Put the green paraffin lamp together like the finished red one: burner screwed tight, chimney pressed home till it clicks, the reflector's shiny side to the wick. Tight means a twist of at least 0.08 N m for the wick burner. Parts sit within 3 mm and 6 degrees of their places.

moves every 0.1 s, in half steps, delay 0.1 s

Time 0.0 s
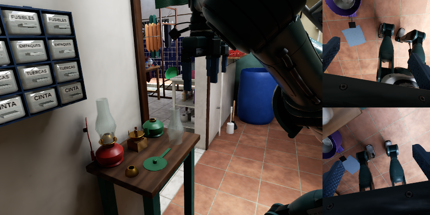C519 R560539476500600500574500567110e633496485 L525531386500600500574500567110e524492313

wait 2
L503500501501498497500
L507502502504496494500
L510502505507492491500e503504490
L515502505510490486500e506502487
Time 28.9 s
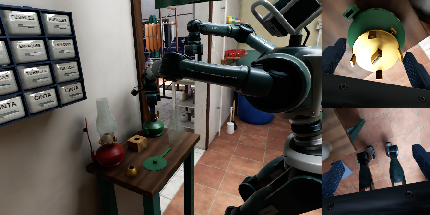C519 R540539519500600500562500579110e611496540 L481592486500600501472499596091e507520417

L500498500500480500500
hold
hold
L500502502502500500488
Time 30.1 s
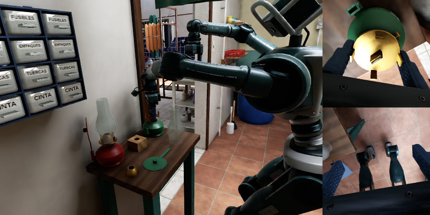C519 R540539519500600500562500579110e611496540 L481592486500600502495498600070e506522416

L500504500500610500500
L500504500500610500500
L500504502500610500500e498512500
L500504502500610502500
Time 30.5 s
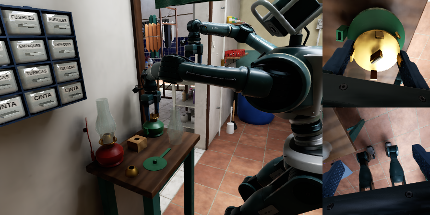C519 R540539519500600500562500579110e611496540 L481592486501600502569498572070e506523416

L500504502500610502500e498508498
L500504500500610500500
L500504500500610500500e498508500
L500504500500610500500
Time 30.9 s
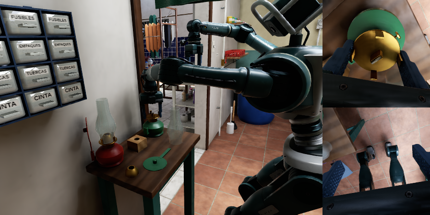C519 R540539519500600500562500579110e611495540 L481592486501600502600499499070e505525415

L500504502500610502500
L500504502500610502500e500506498
L500504500500606502500
L500504500500582502500
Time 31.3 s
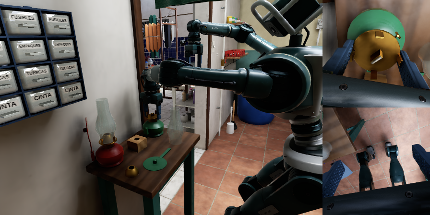C519 R540539520500600500562500579110e611496540 L481592486501600502568501427070e505527415

L498504500500554502522
L498504500500528502500
hold
L500500500
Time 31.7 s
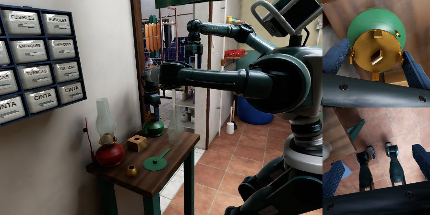C519 R540539519500600500562500579110e611496540 L481593486500600502548501412092e505528415

L500500500500494500500
L500500500500458500500e502490500
L500498500500418500500
L500498500500398500500
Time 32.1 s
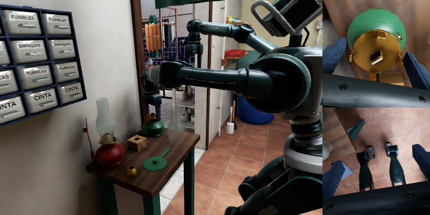C519 R540539519500600500562500579110e611496540 L481593486500600502572501431092e505527415

L500498500500394500500e502490502
L500498500500394500500
L500498500500396500500
L500500500500396500500e502492502
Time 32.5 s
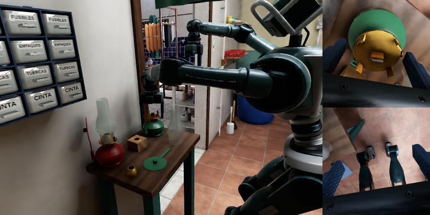C519 R540539519500600500562500579110e611496540 L481592486500600502600500502092e505525416

L500500500502404500500
L500498500502440500500
L500500498500478500500
L500500500
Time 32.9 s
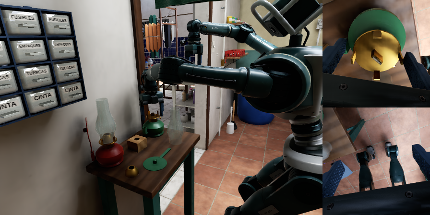C519 R540539519500600500562500579110e611496540 L481592486500600502589499547092e506524415

L500500500500500500500
hold
L500500500500500500488
hold
L502500502500500498471
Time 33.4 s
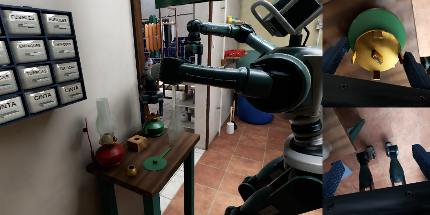C519 R540539519500600500562500579110e611496540 L481592486500600502588499547080e506524416

hold
hold
hold
L500500500500504500500
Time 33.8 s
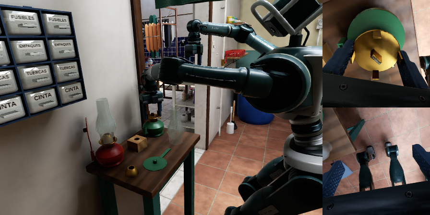C519 R540539519500600500562500579110e611496540 L481592486501600502588499547070e506524416

L500502500500522500500
L500506500500538500500
L500506500500538500500e500500502
L500508500500528500500
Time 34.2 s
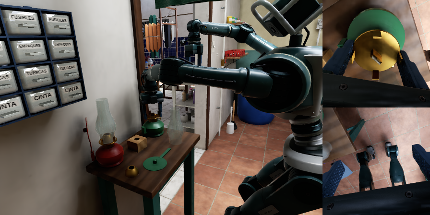C519 R540539519500600500562500579110e611496540 L481592486501600502596499528070e506525416

L500508500500516500500
hold
hold
L500508500500510500500
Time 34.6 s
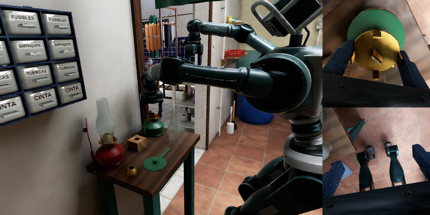C519 R540539519500600500562500579110e611496540 L481592486501600502598499521070e506525416

L500508500500516500500
L500508500500512500500
hold
hold
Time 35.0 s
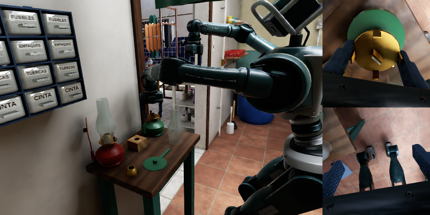C519 R541539519500600500562500579110e611496540 L481592487501600502599499514070e506525416

L500508500500510500500
L500508500500518500500
L500508498500514500500
L500508498500506500500
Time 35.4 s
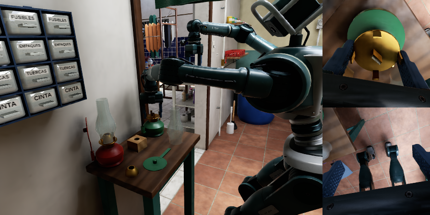C519 R540539519500600500562500579110e611496540 L482592487501600502600499506070e505525416

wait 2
L500500500
L500492500
L500488500
L500486500500498500500
